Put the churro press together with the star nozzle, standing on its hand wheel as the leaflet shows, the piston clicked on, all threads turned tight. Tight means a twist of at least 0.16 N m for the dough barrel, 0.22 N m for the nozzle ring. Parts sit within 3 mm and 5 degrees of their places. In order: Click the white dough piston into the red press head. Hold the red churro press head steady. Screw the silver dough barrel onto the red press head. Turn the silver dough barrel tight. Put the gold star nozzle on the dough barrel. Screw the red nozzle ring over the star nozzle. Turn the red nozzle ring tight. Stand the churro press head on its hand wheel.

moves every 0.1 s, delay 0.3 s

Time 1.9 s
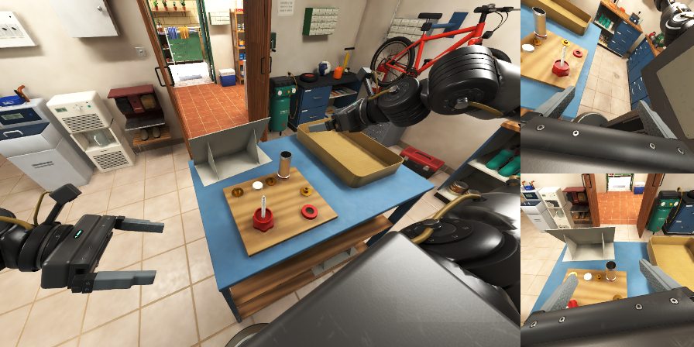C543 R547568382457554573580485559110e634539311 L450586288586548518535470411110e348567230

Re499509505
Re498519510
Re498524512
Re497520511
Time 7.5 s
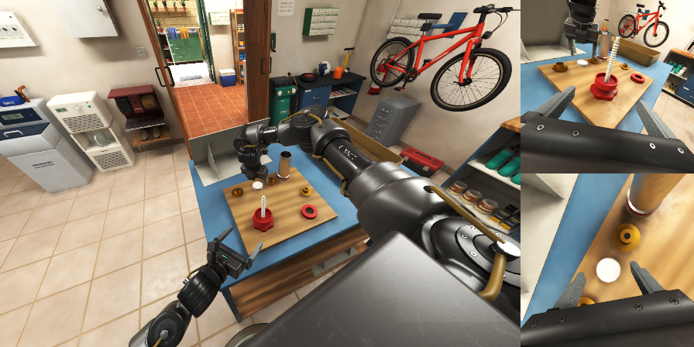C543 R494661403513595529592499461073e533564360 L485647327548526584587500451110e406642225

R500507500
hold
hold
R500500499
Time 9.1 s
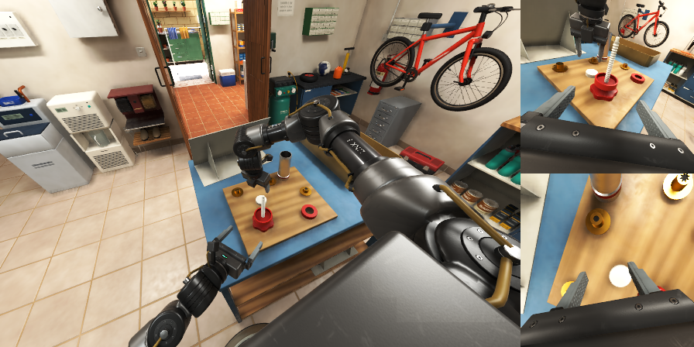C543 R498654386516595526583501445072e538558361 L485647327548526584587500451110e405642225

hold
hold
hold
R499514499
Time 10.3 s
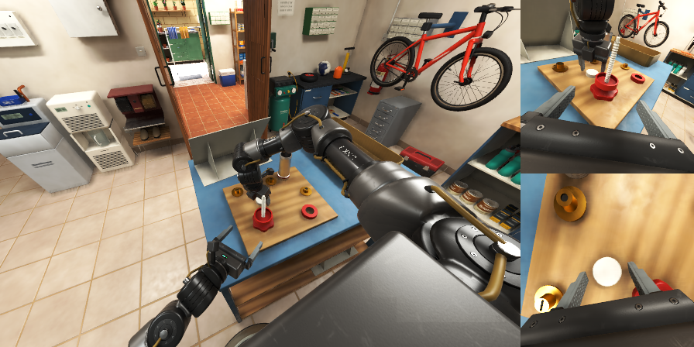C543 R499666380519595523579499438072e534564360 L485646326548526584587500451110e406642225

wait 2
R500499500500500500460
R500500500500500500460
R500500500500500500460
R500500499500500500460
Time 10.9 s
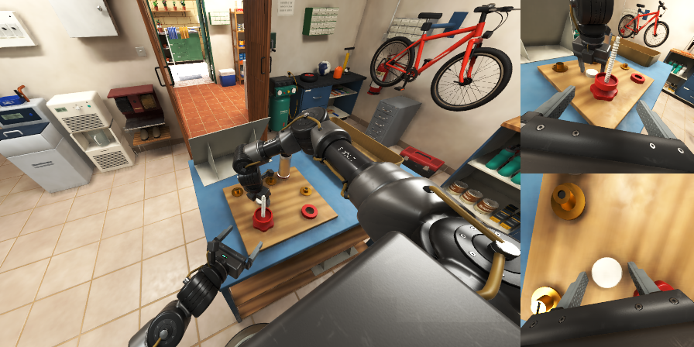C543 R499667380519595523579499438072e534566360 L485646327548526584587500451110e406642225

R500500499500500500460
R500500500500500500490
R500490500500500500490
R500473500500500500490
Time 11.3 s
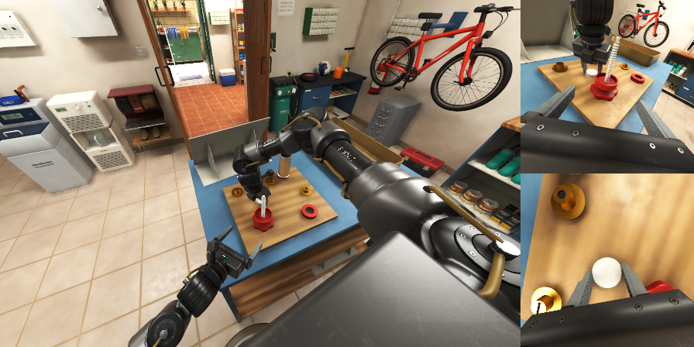C543 R499667380519595523579499438050e534566360 L485646326548526584587500451110e406642225

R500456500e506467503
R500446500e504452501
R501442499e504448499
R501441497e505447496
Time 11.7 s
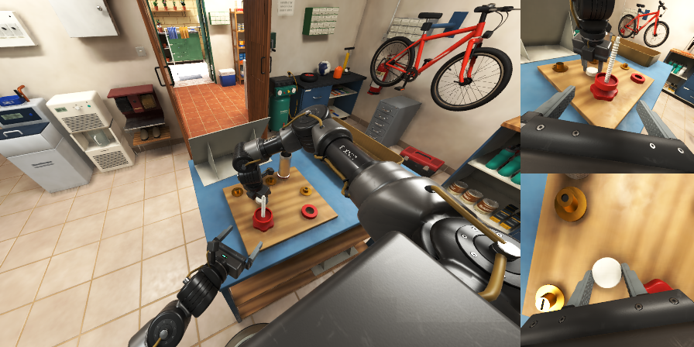C543 R499663380519596523579500438050e535563360 L485646326548526584587500451110e406642225

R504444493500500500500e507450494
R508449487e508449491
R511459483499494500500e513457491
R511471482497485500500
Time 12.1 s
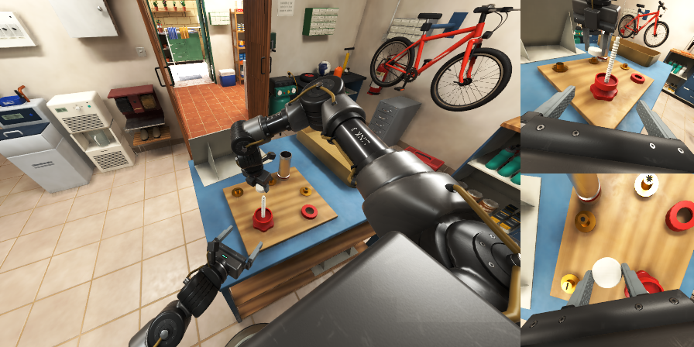C543 R499642380518595523579500438050e537545360 L485647327548526584587500451110e406642225

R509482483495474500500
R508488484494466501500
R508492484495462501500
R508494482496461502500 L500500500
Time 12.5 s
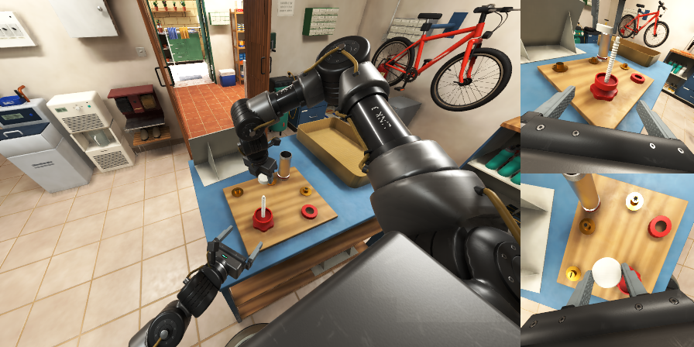C543 R502625374516596524584500446050e543528358 L485647327548526584587500451110e406642225

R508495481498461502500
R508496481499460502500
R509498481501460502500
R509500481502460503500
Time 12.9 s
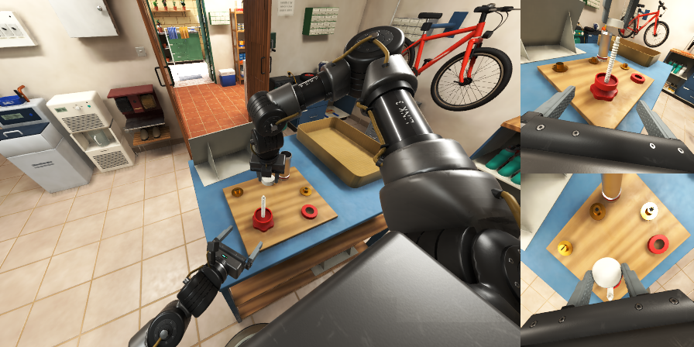C543 R505621367503597522600499492050e556525357 L485647326548526584587500451110e405642225

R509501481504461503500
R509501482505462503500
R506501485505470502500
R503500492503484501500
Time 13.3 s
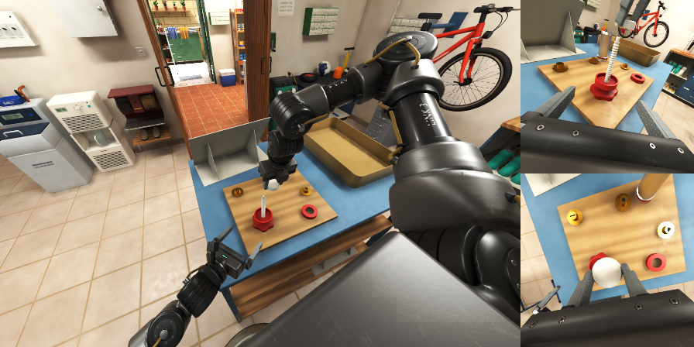C543 R509621360488597521590501544050e571527355 L485647326548526584587500451110e406642225

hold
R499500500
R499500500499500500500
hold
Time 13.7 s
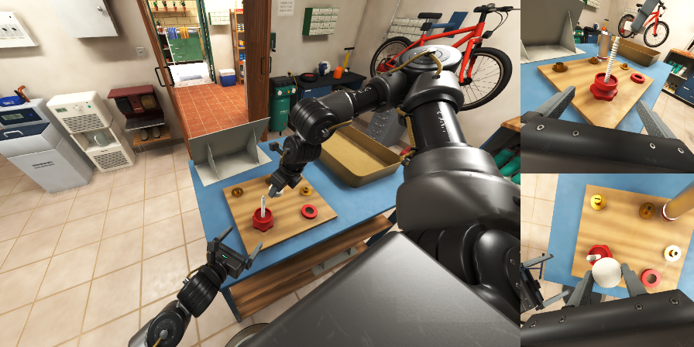C543 R511621354477595520565500576050e581531354 L485647327548526584587500451110e405642225

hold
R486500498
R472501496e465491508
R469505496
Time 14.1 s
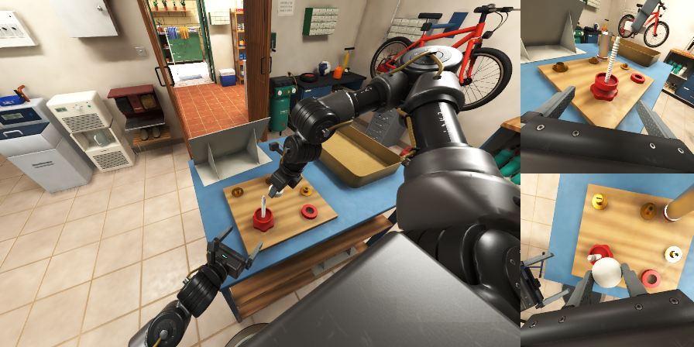C543 R511621354477595519565500576050e582531354 L485647326548526584587500451110e406642225

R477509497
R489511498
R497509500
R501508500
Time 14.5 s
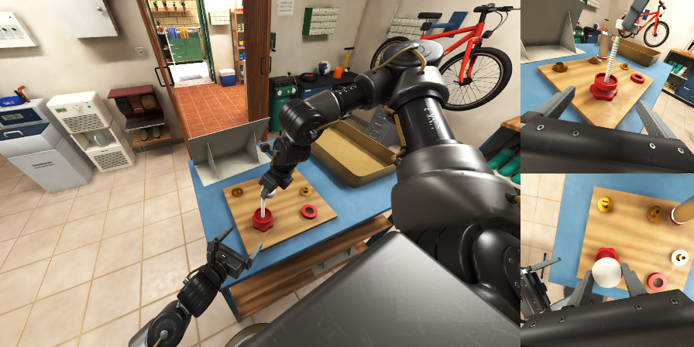C543 R503622353477596519565500576050e572529356 L485647326548526584587500451110e406642225

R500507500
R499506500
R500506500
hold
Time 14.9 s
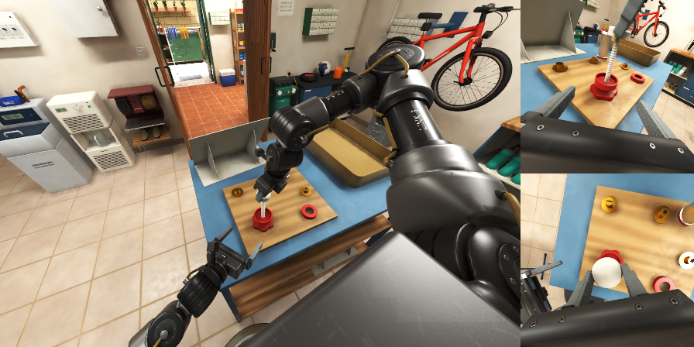C543 R500626353477595519565500576050e567532357 L485647326548526584587500451110e405642225

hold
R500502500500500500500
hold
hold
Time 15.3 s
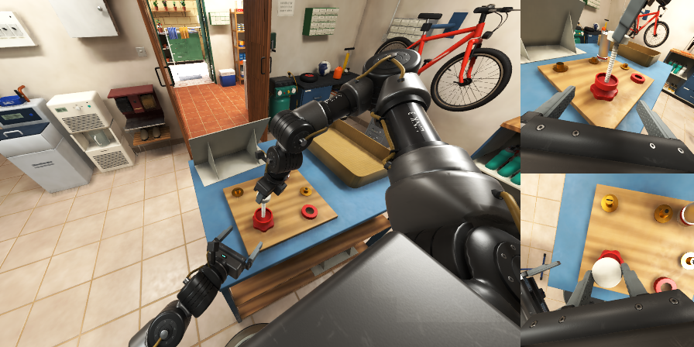C543 R501628353477595519565500576050e568534358 L485647327548526584587500451110e406642225

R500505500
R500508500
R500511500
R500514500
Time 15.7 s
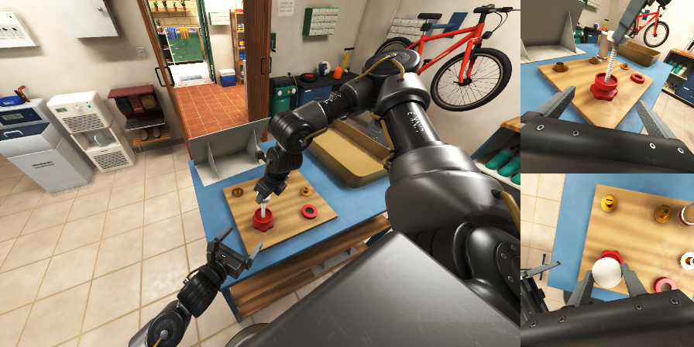C543 R501628353477595520565500576050e567534358 L485647327548526584587500451110e406642225

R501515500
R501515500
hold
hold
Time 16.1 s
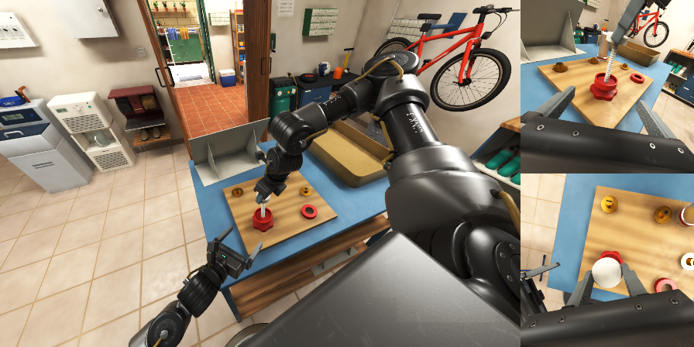C543 R500628354476595521565500576050e567535359 L485647327548526584587500451110e405642226

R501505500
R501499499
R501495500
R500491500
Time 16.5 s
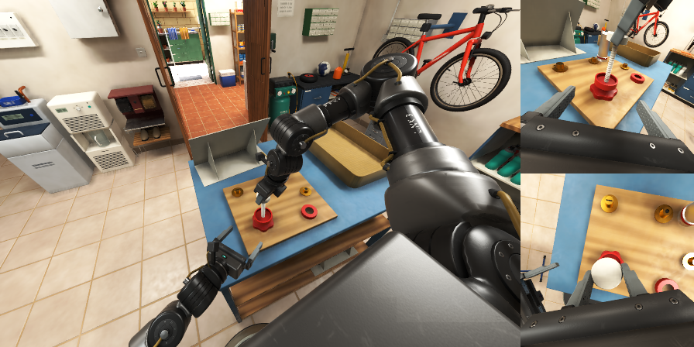C543 R500629354476595521565500576050e568535359 L485647327548526584587500451110e405642225

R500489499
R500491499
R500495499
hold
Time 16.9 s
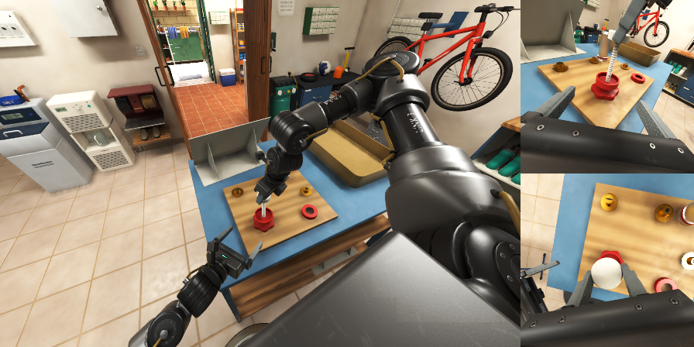C543 R501628353477596519565500576050e568534358 L485647326548526584587500451110e406642224

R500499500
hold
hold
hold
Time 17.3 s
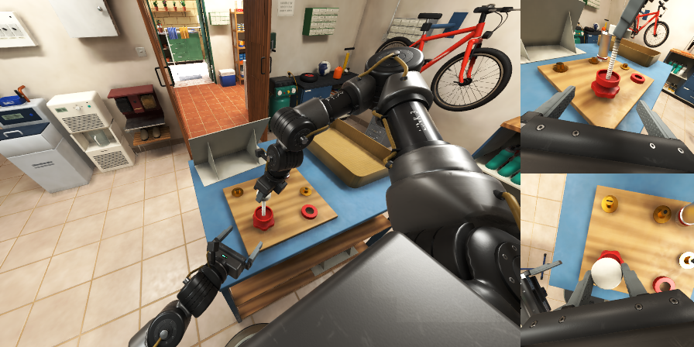C543 R501626353477595519565500576049e568533358 L485647326548526584587500451110e406642225

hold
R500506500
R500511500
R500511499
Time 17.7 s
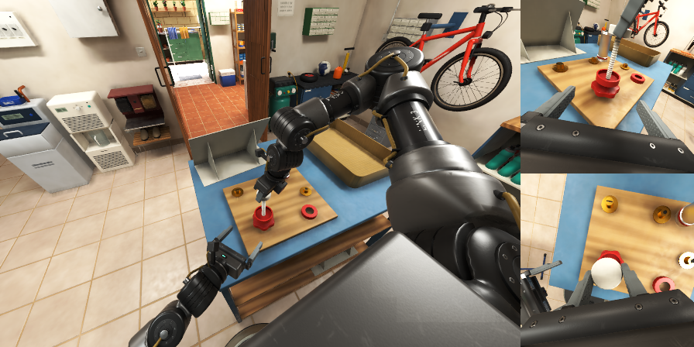C543 R501626353477595519565500576049e568533358 L485647327548526584587500451110e406642225

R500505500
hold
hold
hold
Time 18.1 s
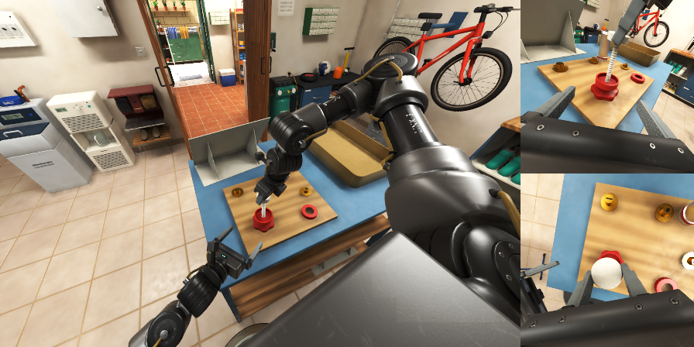C543 R500629353477595519565500576050e567535358 L485647326548526584587500451110e406642225

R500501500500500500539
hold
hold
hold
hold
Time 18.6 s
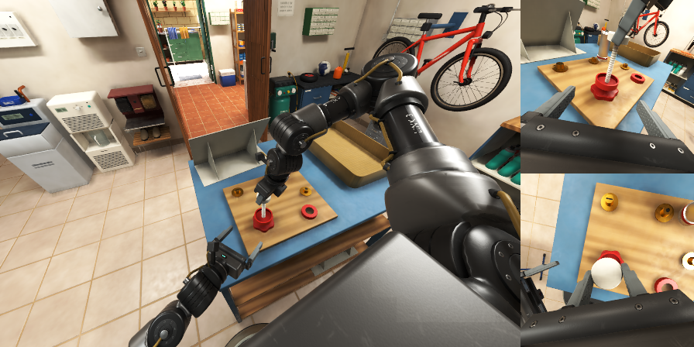C543 R501629353477595519565500576049e568535359 L485647327548526584587500451110e406642225

hold
R500497500 L501501502
R501483504e505485495 L509505515
R504470511e512477491 L518510530
